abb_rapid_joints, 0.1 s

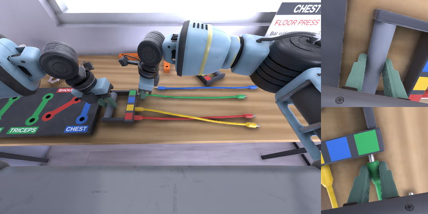R joints 126 8 -95 85 95 -71 -15, 517 77 27, 1 27 -96, 100 1 2, 16. L joints 132 55 -102 119 96 -73 64, 460 206 25, 1 -19 -98, 1 -98 20, 26. Torso joints 305. Base. Head 0 57. Camera 215 0 391, 54 0 -84, 0 -100 0
T_ROB_R: MoveAbsJ [125.8,8.2,-94.7,85.0,95.4,-70.6,-14.5], vmax, fine, tool0;
T_ROB_R: g_MoveTo 16.0;
T_ROB_L: MoveAbsJ [132.2,54.8,-101.9,119.3,96.3,-72.9,63.8], vmax, fine, tool0;
T_ROB_L: g_MoveTo 25.9;
Set_torso [304.7];
Set_base [0.0,0.0,0.0];
Set_head [-0.1,57.3];

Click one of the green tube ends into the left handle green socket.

T_ROB_R: MoveAbsJ [125.5,7.7,-94.4,85.1,95.3,-69.9,-14.3], vmax, fine, tool0;
T_ROB_R: g_MoveTo 0.0;
T_ROB_L: MoveAbsJ [131.9,54.7,-101.5,119.3,96.4,-72.0,62.9], vmax, fine, tool0;
T_ROB_L: g_MoveTo 0.3;
Set_base [0.0,-0.1,0.0];
Set_head [-0.2,57.2];
